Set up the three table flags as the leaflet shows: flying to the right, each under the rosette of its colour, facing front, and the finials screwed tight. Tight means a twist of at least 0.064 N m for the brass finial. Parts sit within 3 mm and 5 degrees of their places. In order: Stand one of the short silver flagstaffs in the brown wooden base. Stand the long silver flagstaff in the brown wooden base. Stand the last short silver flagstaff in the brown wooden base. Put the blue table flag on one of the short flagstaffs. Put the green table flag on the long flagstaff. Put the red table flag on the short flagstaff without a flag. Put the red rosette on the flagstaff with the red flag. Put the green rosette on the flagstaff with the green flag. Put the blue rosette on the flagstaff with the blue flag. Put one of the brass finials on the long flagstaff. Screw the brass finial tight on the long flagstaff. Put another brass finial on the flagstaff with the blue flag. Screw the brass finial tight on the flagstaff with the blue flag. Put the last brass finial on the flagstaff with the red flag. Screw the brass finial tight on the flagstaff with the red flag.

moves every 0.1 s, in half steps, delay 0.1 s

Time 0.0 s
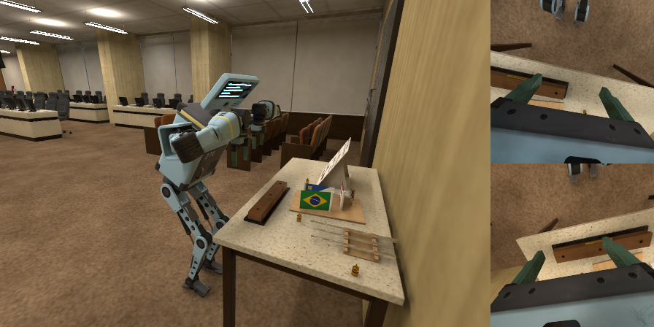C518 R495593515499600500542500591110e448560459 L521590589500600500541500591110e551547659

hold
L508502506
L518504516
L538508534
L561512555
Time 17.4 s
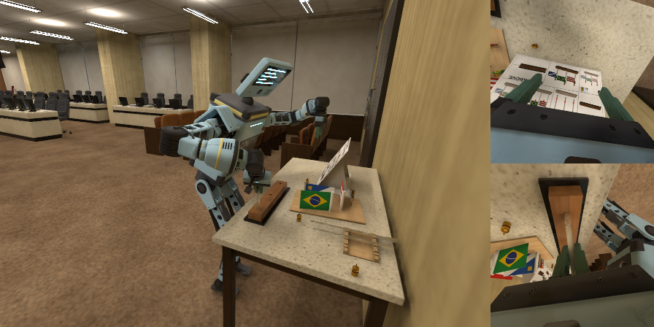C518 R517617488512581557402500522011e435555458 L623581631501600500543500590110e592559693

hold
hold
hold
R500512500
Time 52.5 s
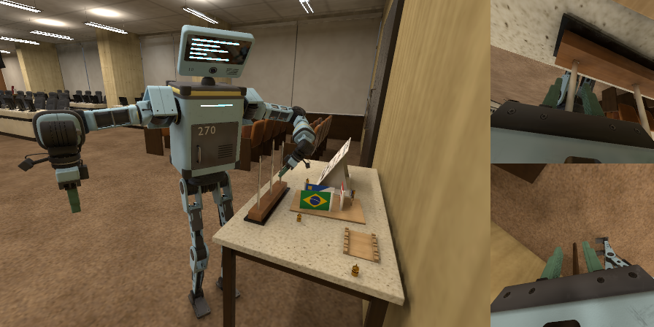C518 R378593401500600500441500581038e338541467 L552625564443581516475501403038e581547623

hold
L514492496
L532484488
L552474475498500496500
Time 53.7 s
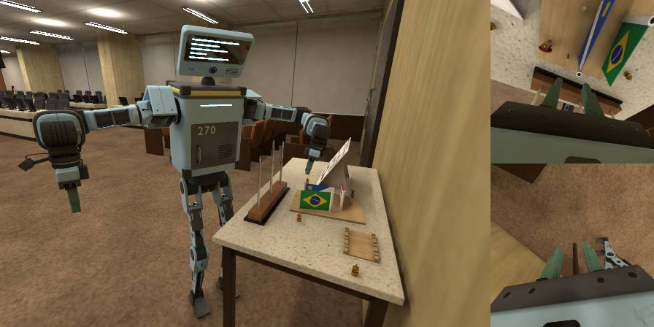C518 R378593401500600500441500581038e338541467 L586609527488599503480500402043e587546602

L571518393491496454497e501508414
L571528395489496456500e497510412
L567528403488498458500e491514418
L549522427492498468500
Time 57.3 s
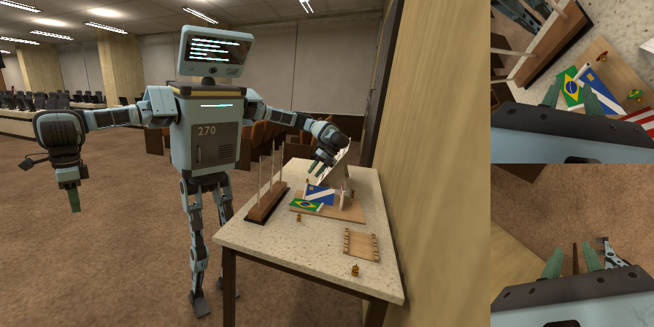C518 R378593401500600500441500581038e338541467 L590613535447585499581551528040e586553601

L490526526486430514500
L492526524484430514500
L494526524484432512500
L496524524484432508500
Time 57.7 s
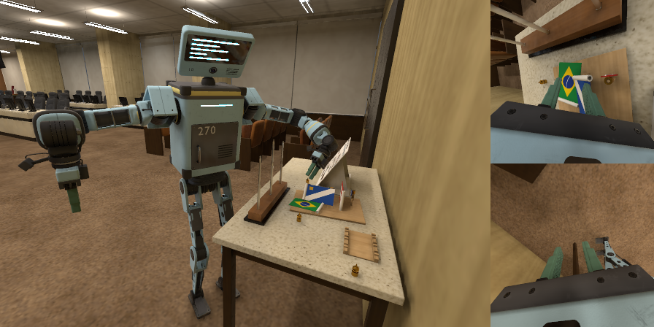C518 R378593401500600500441500581038e338541467 L587620541451576458547564561040e580547626

L498524522484438506500
L500520520484446504500
L500514514490466502500
L502506508496484500500
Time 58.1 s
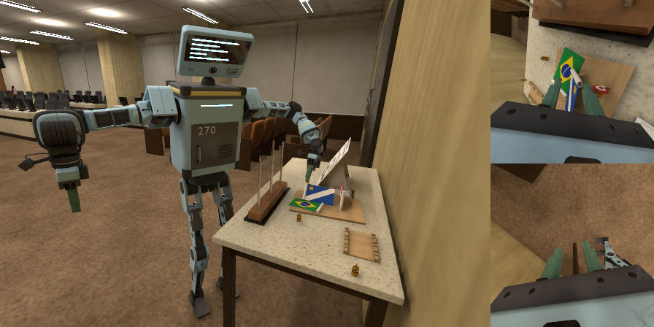C518 R378593401500600500441500581038e338541467 L587624545469570435521571567040e576539635

hold
hold
hold
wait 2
L500504502498500500496
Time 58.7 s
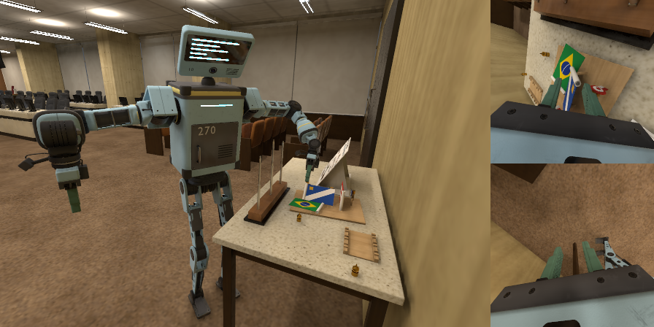C518 R378593401500600500441500581038e338541467 L587624546471570434519572567040e576539636

L502506504496498500500
L504508504494498500496
L504508504494498498500
L502508504494498500496
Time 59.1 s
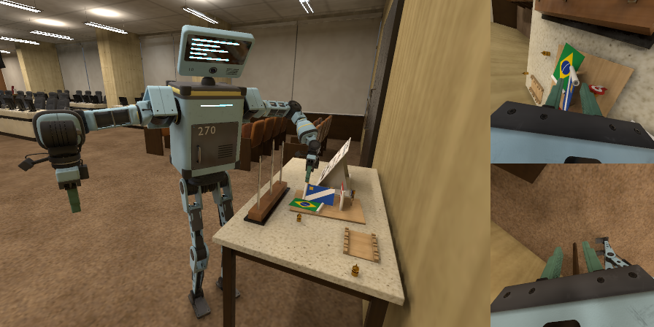C518 R378593401500600500441500581038e338541467 L588626547472567431519574565032e576539636

L502508502496500500500
L498510496496500500500
L494512490
L494512486
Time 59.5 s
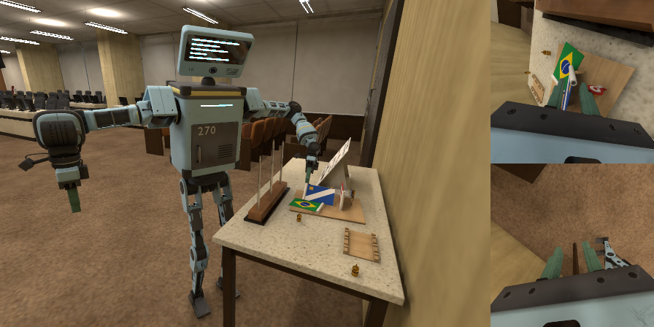C518 R378593401500600500441500581038e338541467 L587627546472565429519576562028e576540636

L494512484500500500497
L494510482
L492510482
L494510482
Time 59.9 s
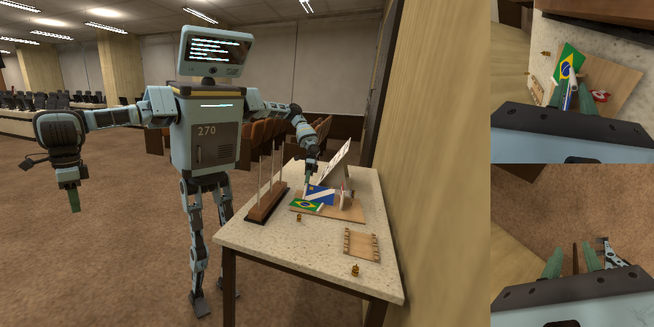C518 R378593401500600500441500581038e338541467 L586630543472565429519576562025e577543634

L492512482
L494512484
L494512488
L496508492
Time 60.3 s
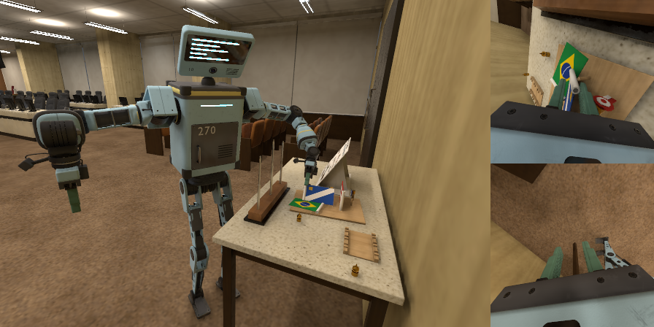C518 R378593401500600500441500581038e338541467 L585633539472565429519576562025e578547631

hold
hold
L500500500500500500496
hold
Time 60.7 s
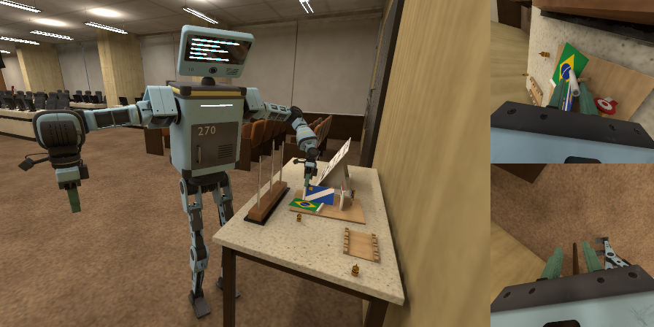C518 R378593401500600500441500581038e338541467 L585633538472565429519576562025e578547631

L500500500500500500496
hold
L500500500500500500496
hold
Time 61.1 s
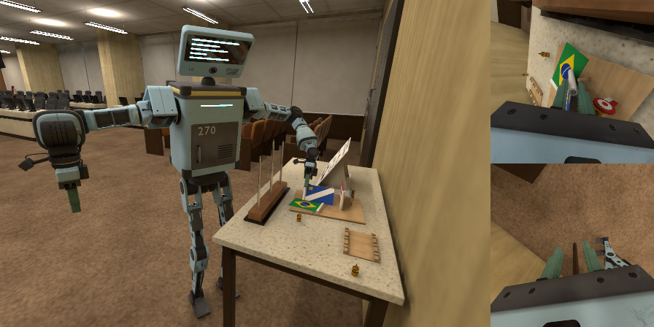C518 R378593401500600500441500581038e338541467 L585633538472565429519576562014e578547631

L500500502500500500496
hold
L500500500502500500496
hold
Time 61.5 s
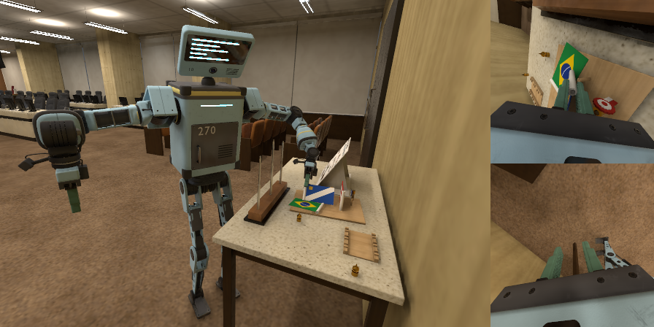C518 R378593401500600500441500581038e338541467 L585633538472565429518576563014e578547631

hold
L500494500
L500484500
L500466500
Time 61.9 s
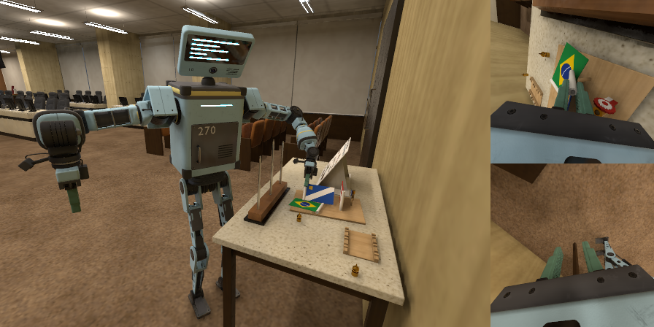C518 R378593401500600500441500581038e338541467 L584631538472565430518575563014e578546631

L500452500
L500442500
L500438500
L500446500
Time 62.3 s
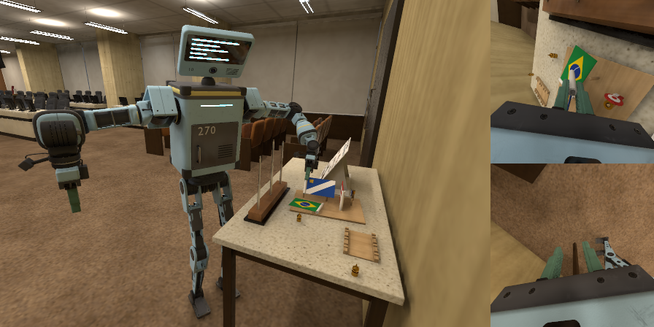C518 R378593401500600500441500581038e338541467 L584620538472565430519575563014e577539635

L500462500
L500480500
hold
hold
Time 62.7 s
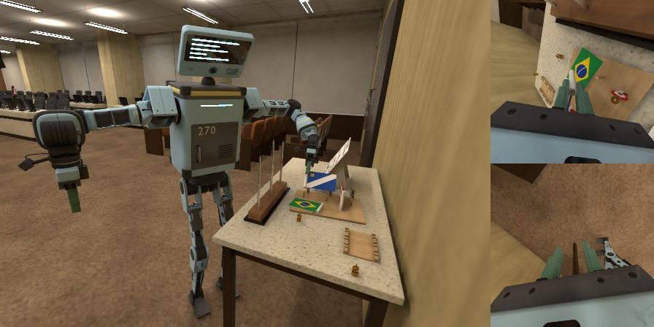C518 R378593401500600500441500581038e338541467 L585614538472565430518575563014e576537637

hold
L494484504502504498500
L488464510504510498500
L478434520508518496500
L468408528510526494500e478464532
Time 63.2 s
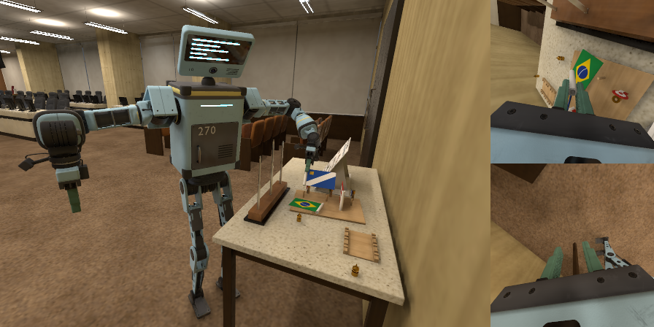C518 R378593401500600500441500581038e338541467 L583611539470567432521574563014e575534638

L462394534512528494500e474462536
L462390536514530494500
L462386536514532492500
R502504500502500500500 L462390534512532492500
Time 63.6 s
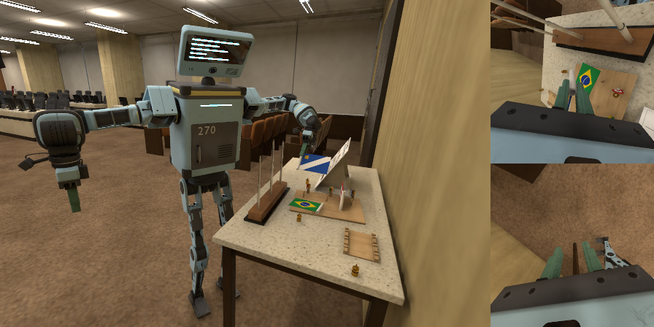C518 R378592401500600499441501581038e338541467 L576589546462574444537567564014e570526645

L462386534512532492500
L462386536512532490500
L464384536510532490500
L464384536510532490500
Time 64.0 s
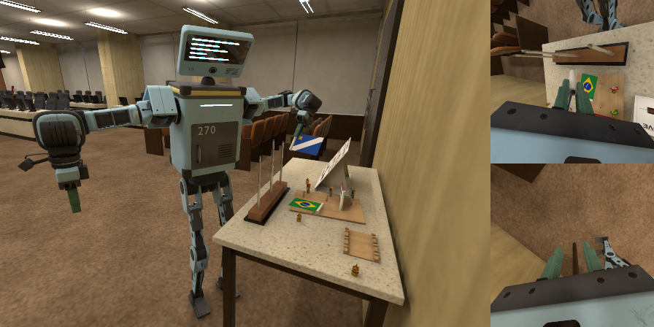C518 R378593401500600500441500581038e339542466 L566561554456582463558557558014e567523647

L464386534510532490500
L466392532510530490500
L478426520506520494500
R500500500 L490464510502510496500
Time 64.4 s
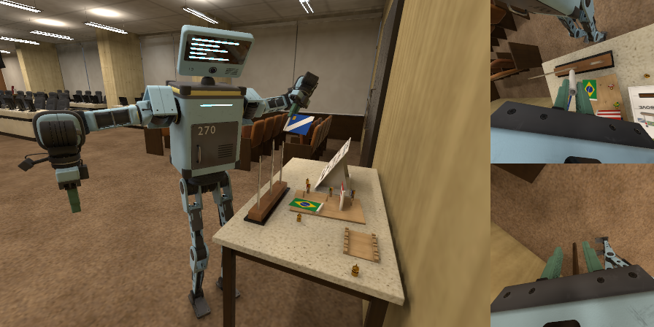C518 R378593401500600500441500581038e339542466 L560540560456587477572549549014e573527640

L494482506502506500500
L494484504502506500500
L494484502500506498500
L494486502500504498500
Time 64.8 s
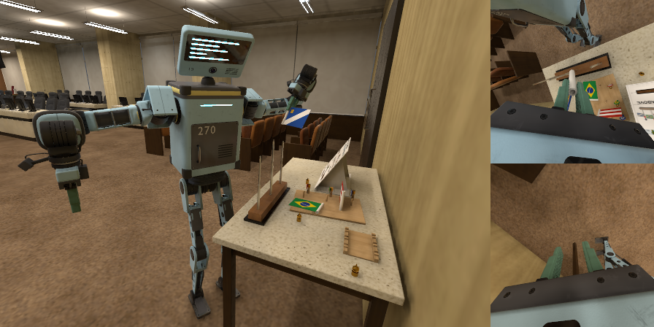C518 R378593401500600500441500581038e339542466 L558534562457588482576547545014e578531633

L494486504502504498500
L496484506502504498500
L496484504500504498500
L496486502500504498500e506496486
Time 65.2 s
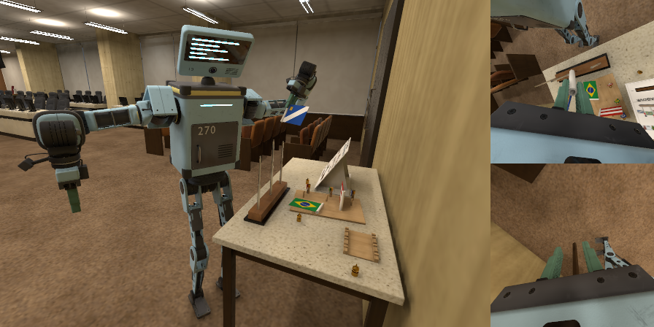C518 R378593401500600500441500581038e339542466 L557530563458589483578545543014e580533628

L494486504502506498500e502486496
L494484504e500480498
L494482504500504498500e500482500
L494486504500504498500e498478502
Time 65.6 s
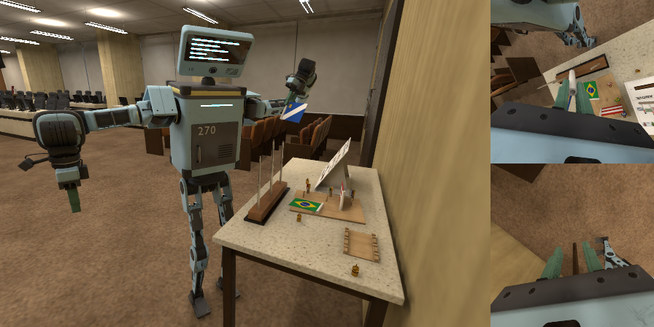C518 R378593401500600500441500581038e339542466 L555527563459590485580544541014e580529627

L492484500502506498500e500476498
L490482496502508496500e502472492
L488484492502510494500e502468488
L486484492502510494500e502472486
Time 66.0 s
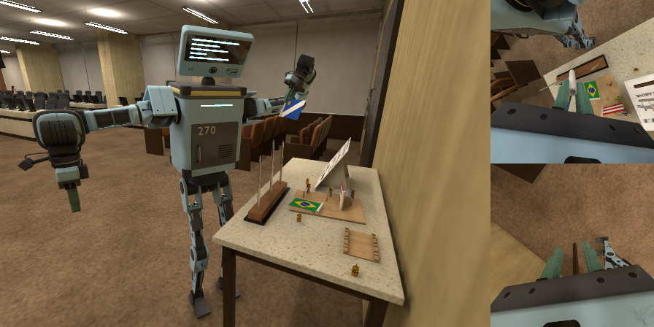C518 R378593401500600500441500581038e339542466 L554524563459591488583542537014e580525627

L486482492502510496500e502472484
L486484490502510496500e502472482
L474494468502516492500e506466462
L461510436502526488500e511456432
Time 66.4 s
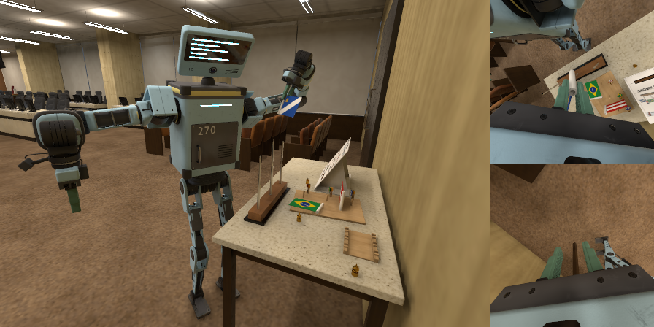C518 R378593401500600500441500581038e339542466 L551520561462592493587538531014e581519623

L453526411502530486500e511454408
L451534399502530486500e507456396
L451540395502530486500e501460386
L451540395500530486500e493466382
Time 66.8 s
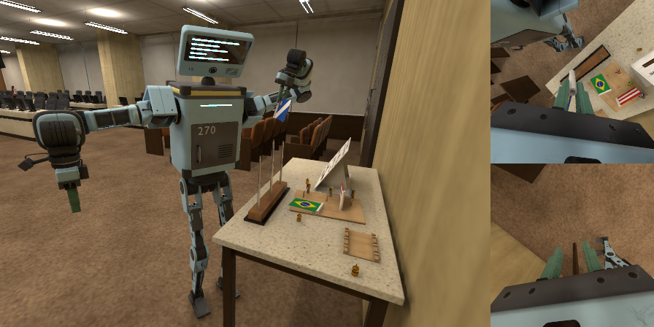C518 R378593401500600500441500581038e339542466 L541526541472596504596527511014e583507598

L451538395496530486500e483470382
L451542393496530484500
L451542393496530484500
L449538393496530486500e453478387
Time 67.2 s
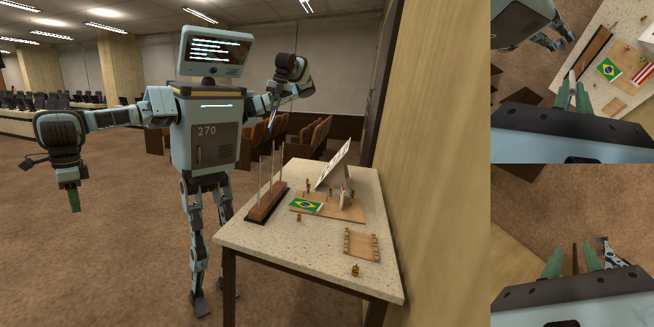C518 R378593401500600500441500581038e339542466 L532534521483598508598517491014e580503578

L451538393496530486500e445482391
L451538393494530486500e441494395
L455544399494528488500e445508405
L461540412492524490500e447510421
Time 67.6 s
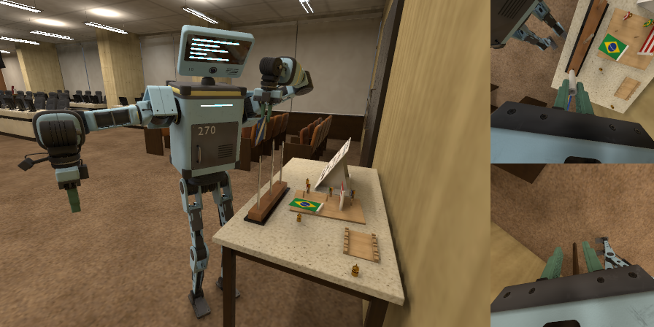C518 R378593401500600500441500581038e339542466 L521543496497600508594505467014e566500549

L475540442494516494500e467514450
L490536474
L500528494498502500500
L502512500
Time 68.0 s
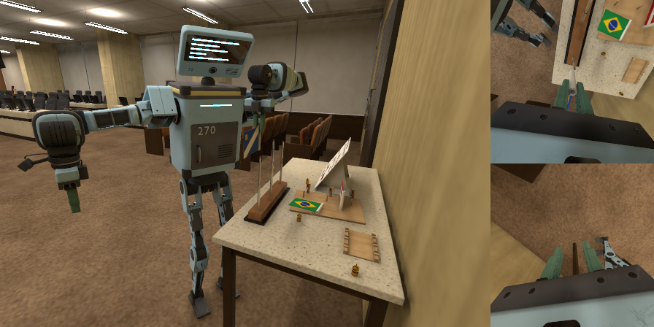C518 R378593401500600500441500581038e339542466 L516551485502600506591500458014e562503542

hold
hold
hold
L500500500
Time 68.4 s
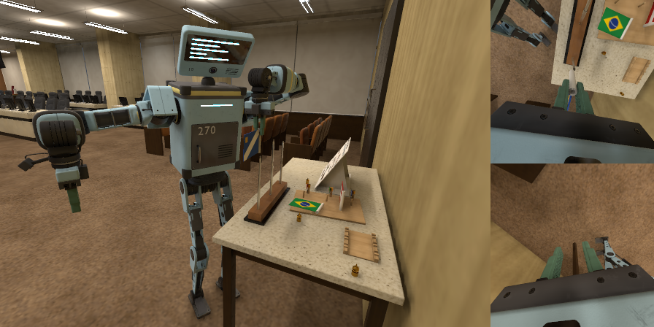C518 R378593401500600500441500581038e339542466 L516552485502600505590500457014e562503542

L500502500
L506508500
L512516500
L510518500500498500500
L504516500
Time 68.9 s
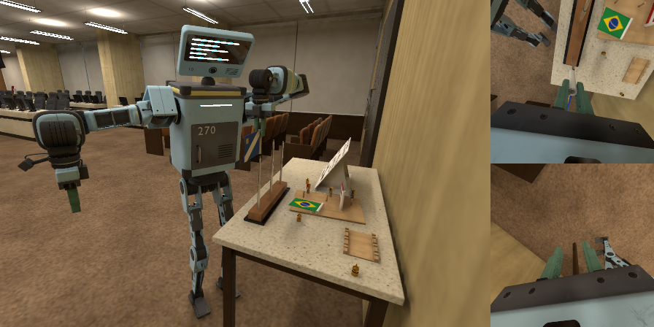C518 R378593401500600500441500581038e339542466 L518554485502600505590500457014e563505542

L500512500
L500512500
L500512500
L500512500
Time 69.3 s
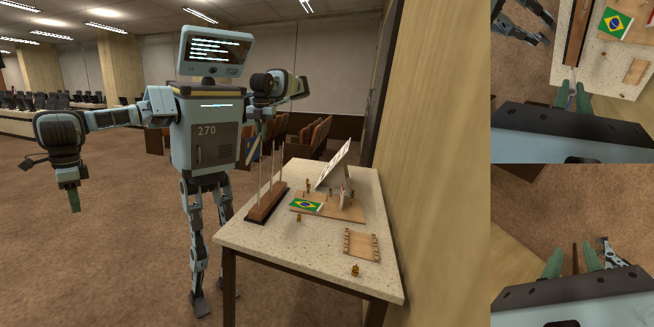C518 R378593401500600500441500581038e339542466 L518557485502600505591500458014e564506542

L500512500
L500512500
L500508500
hold
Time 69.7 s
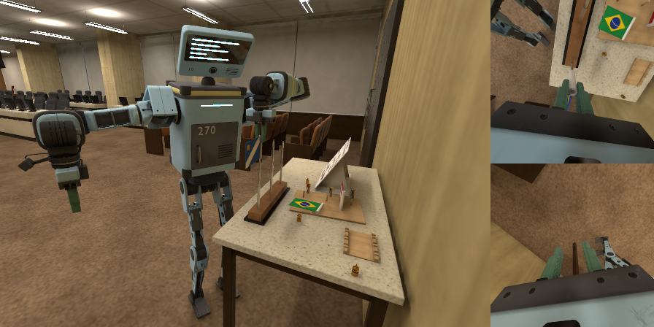C518 R378593401500600500441500581038e339542466 L518560485502600505591500458014e564508542

hold
L500506500
L500516500
L500530500
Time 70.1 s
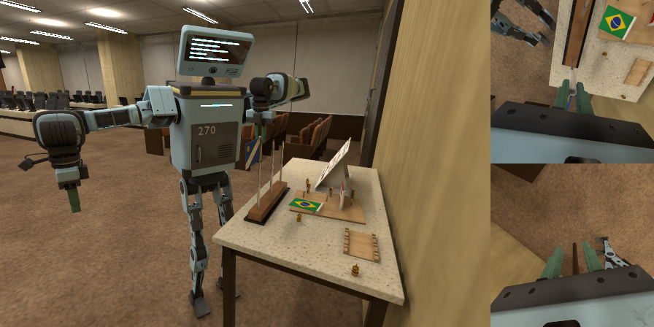C518 R378593401500600500441500581038e339542466 L518561485502600505591500458014e564508542

L500540500
L500548500e506518498
L500552500e506520498
L500552498e506524496
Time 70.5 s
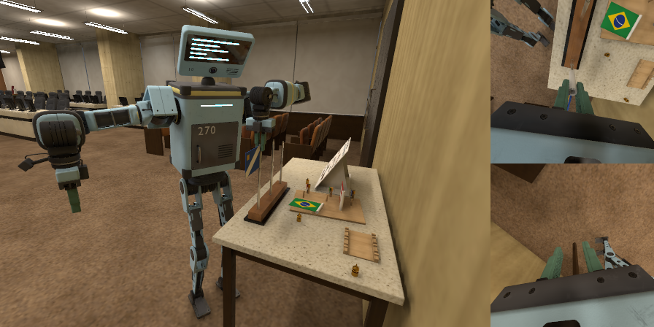C518 R378593401500600500441500581038e339542466 L518572485503600505591500458014e565513541

L500554500e506526496
L500554500e504526496
L500550500498500502500e504526496
L500544500
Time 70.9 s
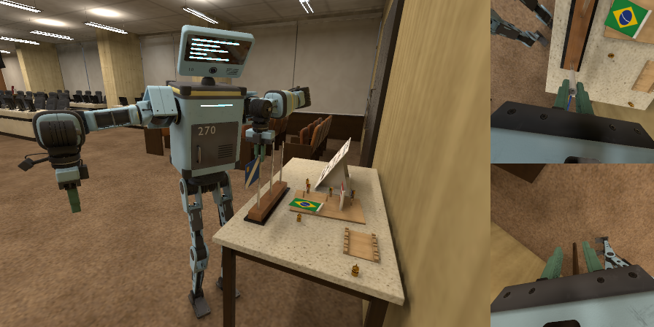C518 R378593401500600500441500581038e339542466 L518582485502600505591500458014e566517540

L500538500
L498526498
L498520500
hold
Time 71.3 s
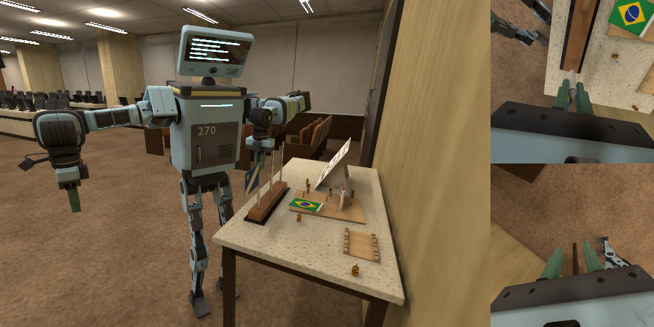C518 R378593401500600500441500581038e339542466 L518589485502600505591500458014e567521539

L500504500
hold
hold
L500504500500500500522
hold
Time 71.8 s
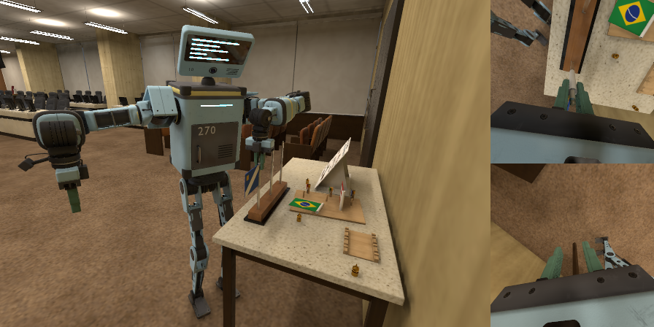C518 R378593401500600500441500581038e339542466 L518589485502600505591500458014e566522539

hold
hold
hold
L500500500
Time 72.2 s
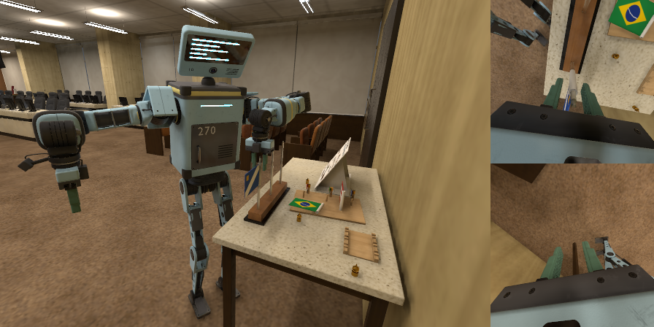C518 R378593401500600500441500581038e339542466 L518590485502600505591500458036e567522539

hold
hold
L500486500
L500470500
L500446500
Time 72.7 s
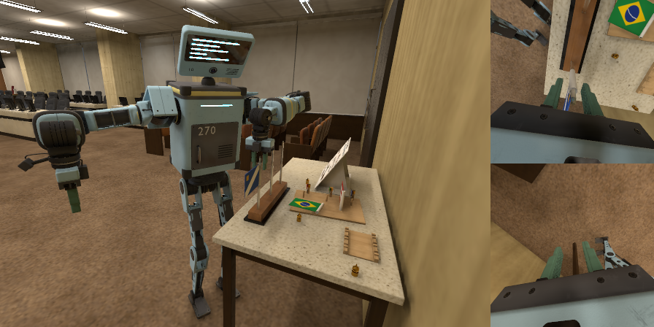C518 R378593401500600500441500581038e339542466 L518588485502600505591500458036e567522539

L502428500500502500505
L508430502500506500500e500460514
L520450508502514500513
L546494517502530500500
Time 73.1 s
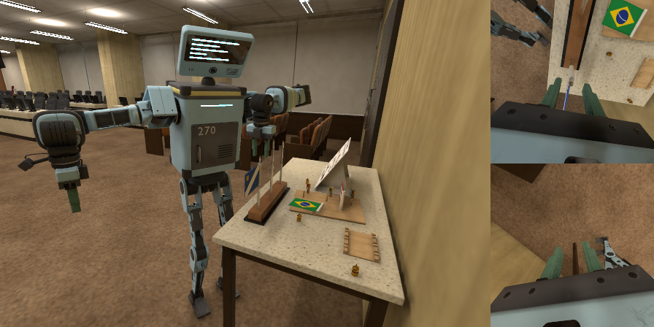C518 R378593401500600500441500581038e339542466 L520573486502600505588500453054e567514542

L568536523500544500517
L584566527500554500500
L588576529500560498520e545542557
L590582531500562498500e541542560
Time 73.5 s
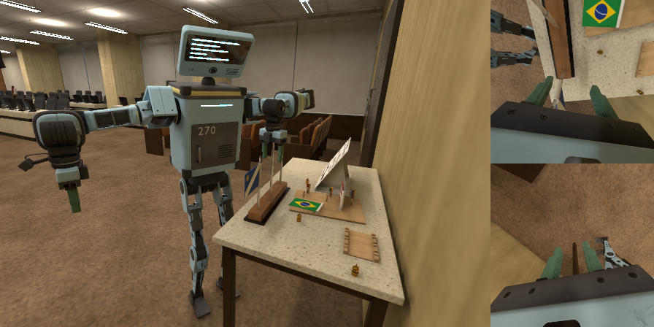C518 R378593401500600500441500581038e339542466 L534583491504600504569501427078e574519550

L590582531500560500519e537542562
L590582531500560500500e533542562
L590582531498562498508e527540560
L590580531498562498500e521536556
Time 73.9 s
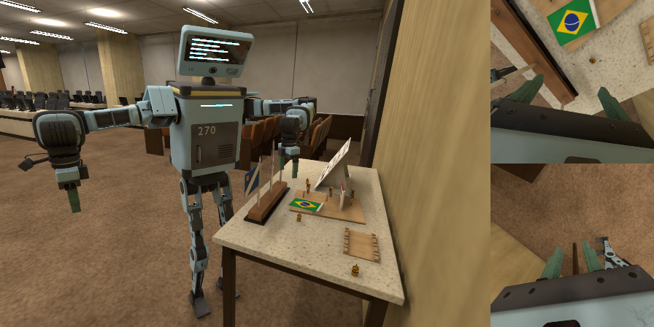C518 R378593401500600500441500581038e339542466 L556603499505600501524500403110e583531566

L590582531500562500500
L590582531500562500500
L588580529498560498500
L586580529498560498500
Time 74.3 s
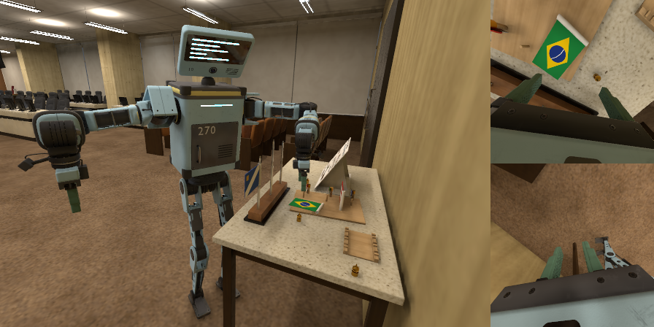C518 R378593401500600500441500581038e339542466 L575621506506600499478500402110e586539577

L580572527500556498500
L560554521500542498500
L538536512500526500500e500508506
L518516506500512500500
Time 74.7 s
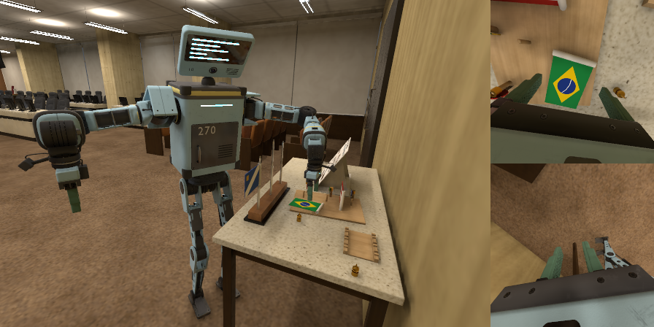C518 R378593401500600500441500581038e339542466 L588632511505600497450500414110e586543581

hold
hold
hold
L500520498500502500500
L500538496
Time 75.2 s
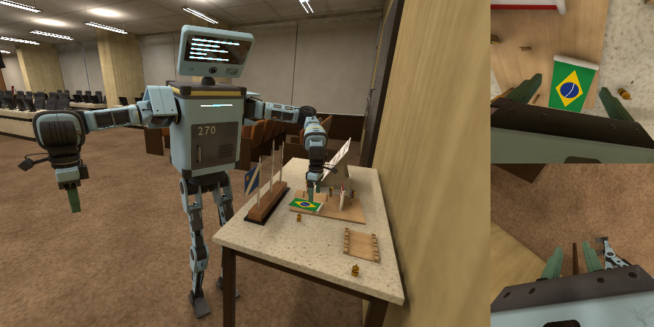C518 R378593401500600500441500581038e339542466 L589634511505600497447500415110e586544580

L498546498502502502500
L500540498
L500538498
L498534498
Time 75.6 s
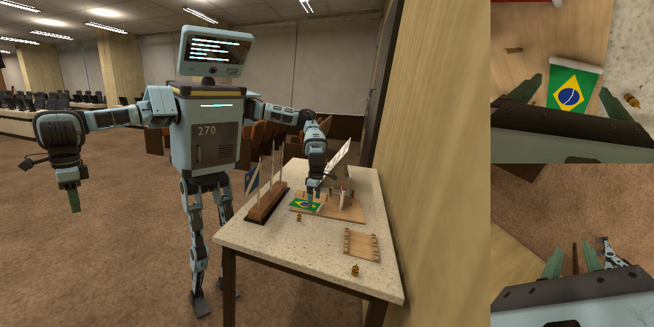C518 R378593401500600500441500581038e339542466 L589642511504600498446501416110e585548578

L498524500
L500514500
L502506500
L500504500
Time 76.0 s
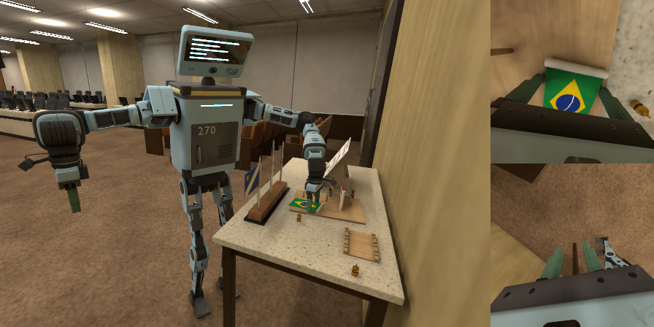C518 R378593401500600500441500581038e339542466 L589647511504600498446501416110e584551576

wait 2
L500502500
L500500500
L500498500
hold
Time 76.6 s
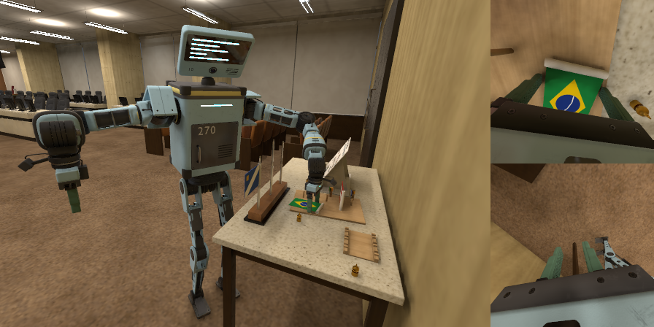C518 R378593401500600500441500581038e339542466 L589647511504600498446501416110e584551576

hold
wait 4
L500500500500500500496
hold
L500500500500500500496
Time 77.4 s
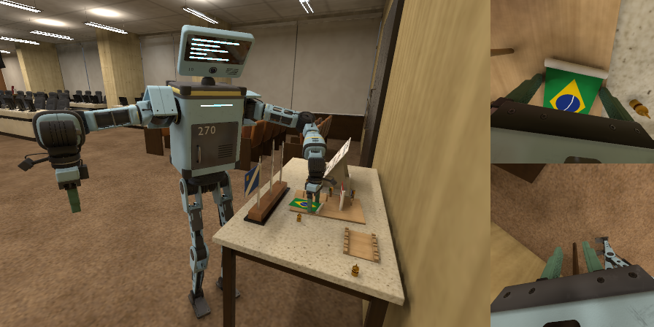C518 R378593401500600500441500581038e339542466 L589647511504600498446501416106e584551576

L500500500500500500496
hold
L500500500500500500496
hold
